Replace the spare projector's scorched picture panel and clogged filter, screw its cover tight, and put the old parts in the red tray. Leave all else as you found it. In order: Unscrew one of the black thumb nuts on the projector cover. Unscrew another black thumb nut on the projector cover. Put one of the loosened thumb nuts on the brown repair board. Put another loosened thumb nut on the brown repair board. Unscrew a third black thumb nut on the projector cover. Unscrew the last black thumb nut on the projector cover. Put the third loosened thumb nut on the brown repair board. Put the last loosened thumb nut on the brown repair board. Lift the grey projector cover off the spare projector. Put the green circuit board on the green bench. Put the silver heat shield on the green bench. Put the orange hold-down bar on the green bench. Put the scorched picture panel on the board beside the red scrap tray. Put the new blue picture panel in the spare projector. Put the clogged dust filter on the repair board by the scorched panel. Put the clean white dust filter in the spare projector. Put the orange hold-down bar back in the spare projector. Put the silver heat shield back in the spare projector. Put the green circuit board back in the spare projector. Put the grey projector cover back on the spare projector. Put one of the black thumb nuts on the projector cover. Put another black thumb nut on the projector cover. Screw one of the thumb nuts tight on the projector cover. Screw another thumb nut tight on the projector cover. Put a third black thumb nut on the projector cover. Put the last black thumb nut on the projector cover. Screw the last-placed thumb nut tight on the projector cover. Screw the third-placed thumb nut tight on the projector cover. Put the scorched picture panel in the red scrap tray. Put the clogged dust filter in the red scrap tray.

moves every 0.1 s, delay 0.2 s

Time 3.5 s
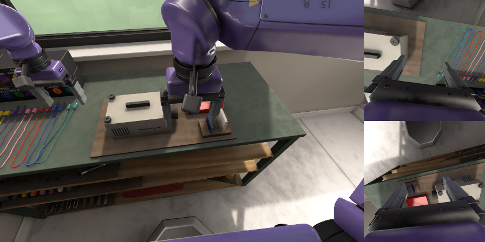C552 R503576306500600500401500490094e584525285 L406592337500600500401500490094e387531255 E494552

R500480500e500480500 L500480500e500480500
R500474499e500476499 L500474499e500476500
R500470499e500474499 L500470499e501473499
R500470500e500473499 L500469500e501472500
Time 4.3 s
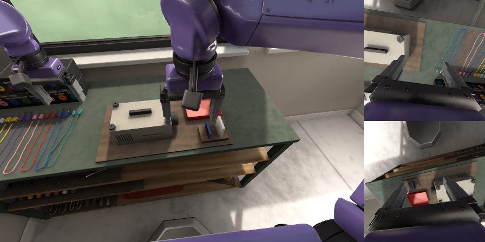C552 R503574306500600500401500490094e584524284 L406590337500600500401500490094e387529255 E494552

R501476500e501475500 L500476500e500475500
R501475500e501475500 L500475500e500475500
R500475500e500475500 L500474500e500475500
R500475500e500475500 L500474500e500475500
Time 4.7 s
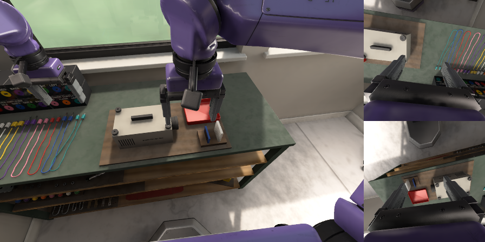C552 R503574306500600500401500490094e584524284 L406590337500600500401500490094e387529255 E494552

R500475500e500475500 L501475500e500475500
R500476500e500475500 L500476500e500475500
R500475500e500475500 L500475500e500475500
R500475499e500475500 L500475500e500475500
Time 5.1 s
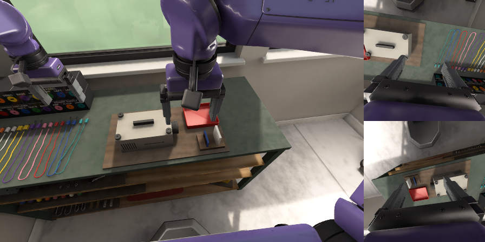C552 R503574306500600500401500490094e584524284 L406590337500600500401500490094e388529255 E494552

R500475499e500475500 L500475500e500475500
R500478500e501476501 L500478500e499476500
R500483500e501478502 L500483499e498478501
R500490500e501486502 L500490500
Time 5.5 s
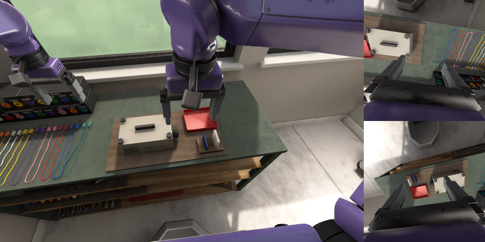C552 R503574306500600500401500490094e584524284 L406590337500600500401500490094e387529255 E494552

hold
L500499500
hold
hold
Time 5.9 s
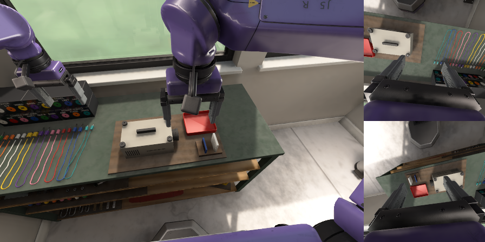C552 R503576306500600500401500490094e584526285 L406592337500600500401500490094e387531255 E494552

hold
B500500501
B500500507
B500500518
R500499500 B500500530
